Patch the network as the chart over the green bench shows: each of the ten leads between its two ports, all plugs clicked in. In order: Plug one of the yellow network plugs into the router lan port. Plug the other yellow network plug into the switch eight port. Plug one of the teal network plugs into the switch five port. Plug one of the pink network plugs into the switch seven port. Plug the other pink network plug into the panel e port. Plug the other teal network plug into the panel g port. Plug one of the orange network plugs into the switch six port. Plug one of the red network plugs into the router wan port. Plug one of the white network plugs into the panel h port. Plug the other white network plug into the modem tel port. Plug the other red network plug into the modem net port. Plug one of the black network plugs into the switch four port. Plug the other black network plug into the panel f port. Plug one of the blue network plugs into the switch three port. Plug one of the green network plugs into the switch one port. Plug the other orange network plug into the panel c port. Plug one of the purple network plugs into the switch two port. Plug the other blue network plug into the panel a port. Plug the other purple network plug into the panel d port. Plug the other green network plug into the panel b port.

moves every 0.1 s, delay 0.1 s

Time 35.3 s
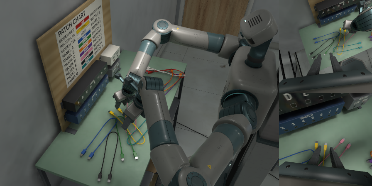C542 R482751496475591534581500559037e536664545 L494701419470593522559500581036e534652323

hold
hold
L502499501
R502499502 L502499502
R502499503 L502499503
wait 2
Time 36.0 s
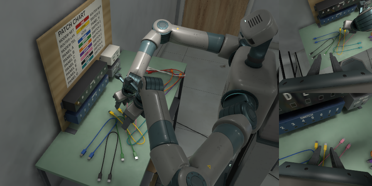C542 R482751496475591534581500559037e537664545 L494701419470593522559500581036e533651324

hold
hold
R502503500500501500497
R502508499
R502516499
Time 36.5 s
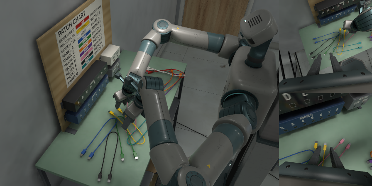C542 R482751496475591534581500559034e536665545 L494701420470593522559500581036e533651324

R501521500
R499523503499500500500
R498520505
R498515505
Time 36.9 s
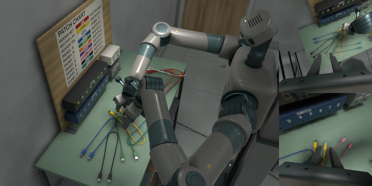C542 R482758496475591534581500559034e536669545 L494701420470593522559500581036e533651324

R499510504
hold
hold
hold
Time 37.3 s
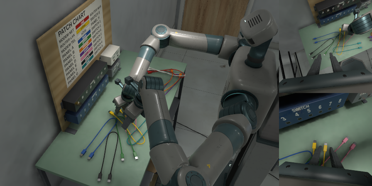C542 R481761498475591534581500559034e536671545 L494701420470593522559500581036e533651324

R501499500500500500466
hold
hold
hold
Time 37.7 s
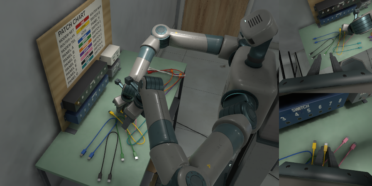C542 R481761497476591534581500559014e536671545 L494701420470593522559500581036e533651324

R501499501
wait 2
R502495499
R504490498
R506481497
R508472499500498500500
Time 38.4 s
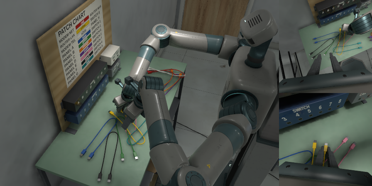C542 R481759497475591534581500559014e536669545 L494701420470593522559500581036e533651324

R509467509500495500500
R509467522500491500500
R508473538500487500500
R508481550500485500500
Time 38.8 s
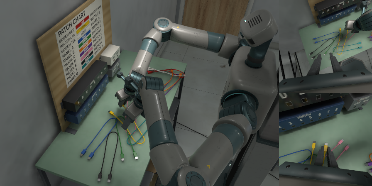C542 R484749502472591532576500565014e539662553 L494701420470593522559500581036e533651324

R509487558500484500500
R509492562500483500500
R509494563501483500500
R509496564501483500500e539494560
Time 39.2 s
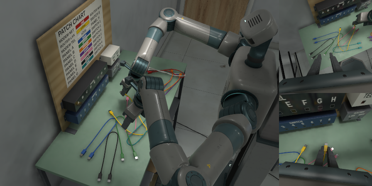C542 R486746521467591526562500578014e550659574 L494701420470593522559500581036e533652324

R509496563501483500500e543495559
R509496564500483500500e545497555
R509496564500484500500e548498553
R508496563500486500500
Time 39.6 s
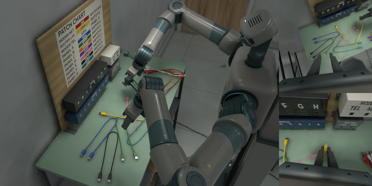C542 R489745541462591520546500589014e564657592 L494701420470593522559500581036e533652323

R504498557500489500500
R497500550500493500500
R487504538
R479507528
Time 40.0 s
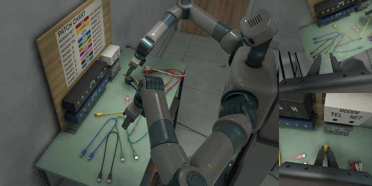C542 R489745558461591515537500593014e576658602 L494700420470593522559500581036e533652323

R475507518501499501500
R475506513
R481503508
R487500506
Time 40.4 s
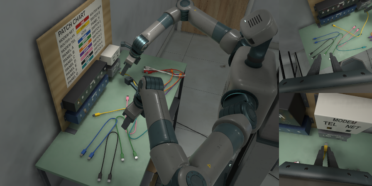C542 R481748563461591516536500593014e573661601 L494701420470593522559500581036e533652323

hold
R497499502
hold
hold
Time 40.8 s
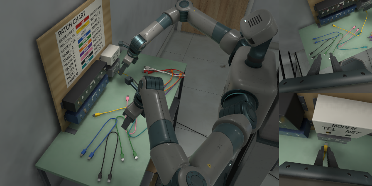C542 R479748564460590516536500593014e573661601 L494701420470593522559500581036e533652323

hold
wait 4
R501499500499500500500
R500499500
R497499500
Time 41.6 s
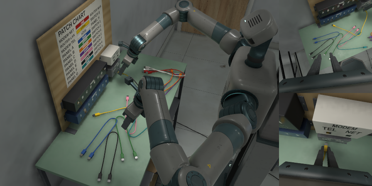C542 R479748564460590515536500593014e573661601 L494701420470593522559500581036e533652323

R495500501
R493500502
R492499503
R493499503
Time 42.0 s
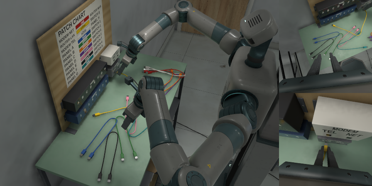C542 R477748565460591515536500593014e572662600 L494701420470593522559500581036e533652323

R495499502
hold
hold
hold
hold
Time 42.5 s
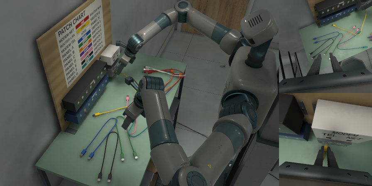C542 R476748565460591515536500593014e571662599 L494701420470593522559500581036e533652323

R498500502
R496500503
R493500504
R491500504
R490500504
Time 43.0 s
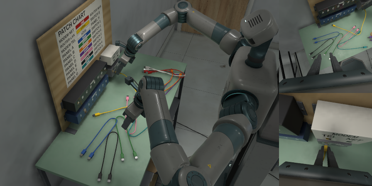C542 R475748565461591515536500593014e570662599 L494700420470593522559500581036e533652323

R489500505
hold
R490500505501499503500
hold
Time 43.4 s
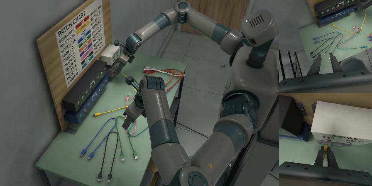C542 R475748565462592514536500593014e569662598 L494700420470593522559500581036e533652324

hold
hold
R493501504502500505500
R495501503503500508500
R494501503503500508500e503501503
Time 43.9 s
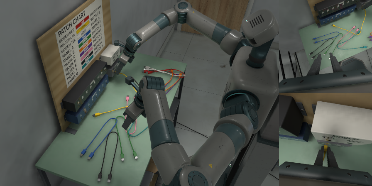C542 R475748565461591515536500593014e570663598 L494700420470593522559500581036e533652324

R493501503502499507500e502500502
R493500503
R493500503
L501499500
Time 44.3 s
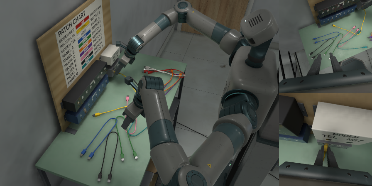C542 R473748566456588517536500593014e570662599 L494700420470593522559500581036e533652323

hold
hold
R496500502
R499500501
R501500500
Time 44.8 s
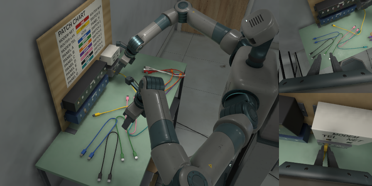C542 R473748566456588517535500593014e571662599 L494700420470593522559500581036e533652323

R504500500
R504500499
R504500499500500501500
hold
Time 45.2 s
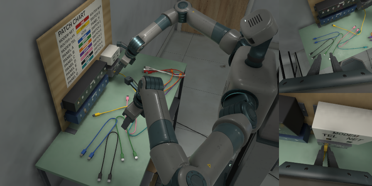C542 R473748566454587517535500594014e571662600 L494701420470593522559500581036e533652323

hold
hold
R502499500
R500499500
R497499502
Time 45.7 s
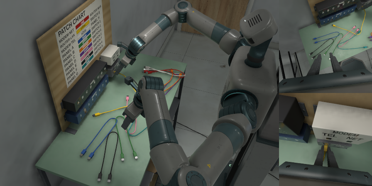C542 R473748566454587517535500594014e571662600 L494701420470593522559500581036e534652323

R495499503
R493499503
R492500504
R492500504
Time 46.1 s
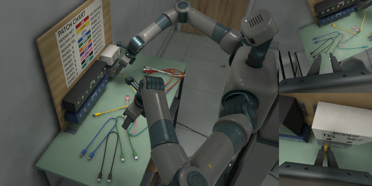C542 R473748566456588517535500593014e571662599 L494700419470593522559500581036e533652323

hold
hold
hold
R496500503
R500500501
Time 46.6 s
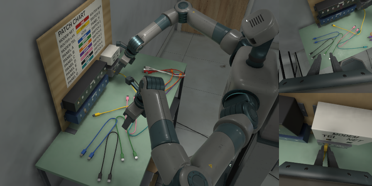C542 R473748566456588517536500593014e571662599 L494700419470593522559500581036e533652324

R501500501
R501500500500500502510
R501500500500500501509
hold
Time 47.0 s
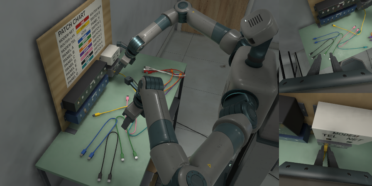C542 R473748566455587517536500593024e571663600 L494701420470593522559500581036e533652323

hold
R503497500
R504493500
R507489499
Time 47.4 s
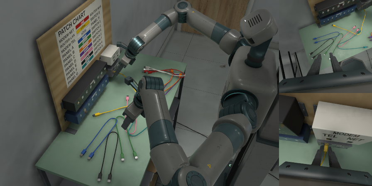C542 R473748566454587517536500593023e571662600 L494700420470593522559500581036e533652323

R508485498
R509485497
R507488498
hold
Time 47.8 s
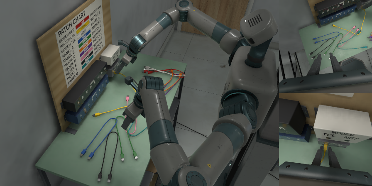C542 R476744565454587517536500593023e573660601 L494701420470593522559500581036e534652323

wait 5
R501499500
hold
hold
R503495498
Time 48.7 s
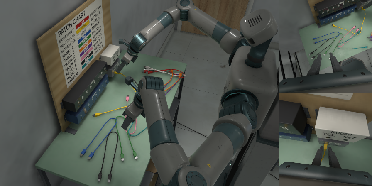C542 R476743565454587517536500593023e573659601 L494701420470593522559500581036e533652323

R504491495500499500500
R503487485500497500500
R501486472500494501503
R494489455500490501500e482493482
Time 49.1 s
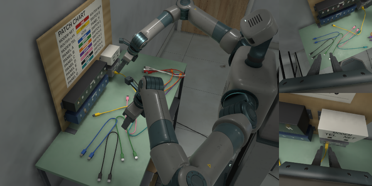C542 R477740561454587516533500594026e573658600 L494700420470593522559500581036e533652323

R487494442501487501500e473497474
R481498433501484502500e468498468
R478501429500483502504
R478502427500482502500
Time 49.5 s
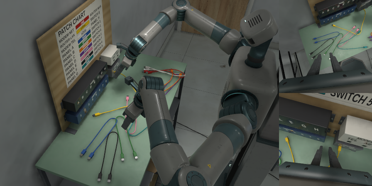C542 R471739541451586509518500598030e564656591 L494701420470593522559500581036e533652323

R478502426500482502500
R478502426500482502500
R477503426499482502504
R478506427499482502500
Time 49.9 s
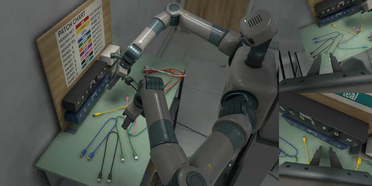C542 R463740517448586499498500600034e553659578 L494701420470593522559500581036e533652323

R479511430499483502500
R481519437499484502500e475520459
R483525446499486503500e478523462
R488525460499490502500
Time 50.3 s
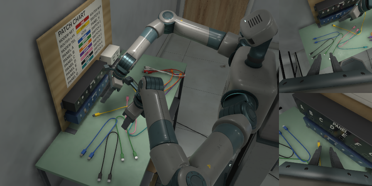C542 R455745496448585489480500598034e544664565 L494701419470593522559500581036e533652323

R493519474499494502503
R497511486
R499505494500499501500
hold
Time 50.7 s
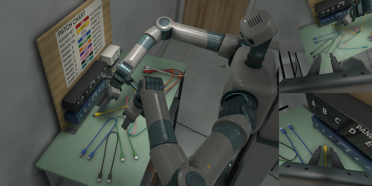C542 R453751489448584486475500597037e541668560 L494701420470593522559500581036e533652324

hold
R501500500
hold
hold
hold
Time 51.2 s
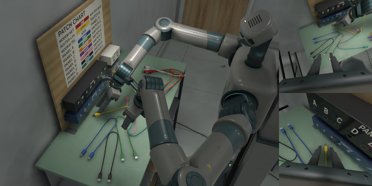C542 R453751489448584486474500597037e541668560 L494701420470593522559500581036e533652323

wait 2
R504502503500495500497
R506506506500490500500
R505513507500486501497
R503518506500485501500
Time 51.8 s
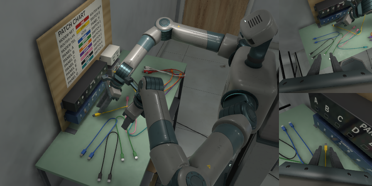C542 R454753490449584482466500594032e542670563 L494701419470593522559500581036e533652323

R498520502
R494519498499494500500
R494515497
R495510498
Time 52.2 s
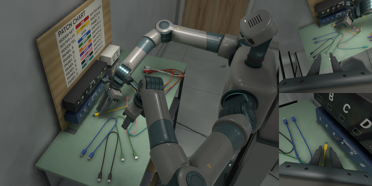C542 R452760490451584477458500591032e542675563 L494701420470593522559500581036e533652323

R498505499
R500502500
hold
hold
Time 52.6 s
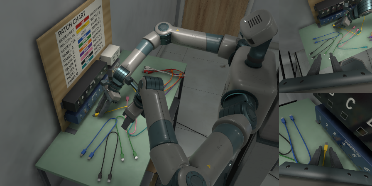C542 R451761490451584477458500591032e542676562 L494701420470593522559500581036e533652323

R501499500500500500467
hold
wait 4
R503496502
R505492503
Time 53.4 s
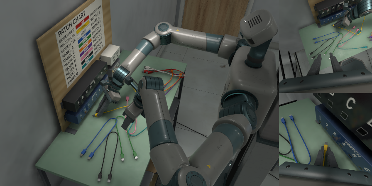C542 R451761489451584477458500591014e542676562 L494701420470593522559500581036e533652323

R510484507500501501500
R515476511500502500500
R519469518500505500500
R522463523500507500500
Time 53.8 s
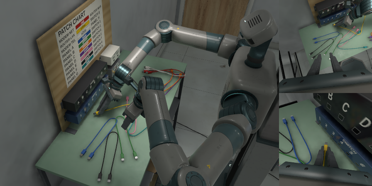C542 R454756492450584477459500591014e544672567 L494701420470593522559500581036e533652323

R524460527500509500500
R525458530500510500500
R526457531500510499500
R526457531500511499500
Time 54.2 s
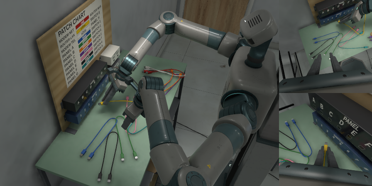C542 R462744500448583482468500595014e550662576 L494701420470593522559500581036e533652323

R526458531500511499500
R526459532500511500500e523469522
R527461534500511500500
R529464536500511500500
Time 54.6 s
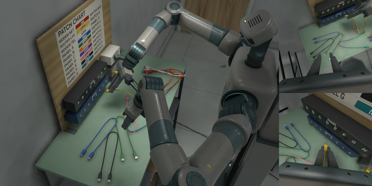C542 R470730510446584489480500598014e558652584 L494701420470593522559500581036e533652323

R530468539500512499500
R531471541500513499500
R531473542501513499500
R532475542501513499500
